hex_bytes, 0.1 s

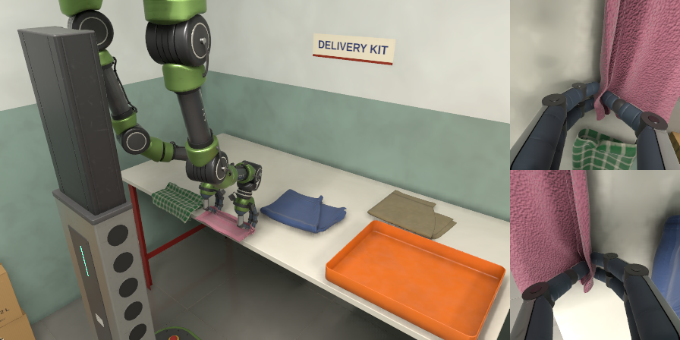R -38 878 1332, 18 96 21, 64 -27 72, 1, tips 0 -16 143, 12 2 146, -12 3 146. L -186 877 1464, 18 96 21, -64 27 -72, 2, tips 0 17 144, 12 -2 147, -12 -2 147. Base. Camera 1704, -1 43 90, 100 2 0

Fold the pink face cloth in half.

7FD8067FC800800800FFF8007EB80D80081380A80081780A7FD7FB7FD800800800FFF80081880D8007EB80C8007EB804800800800
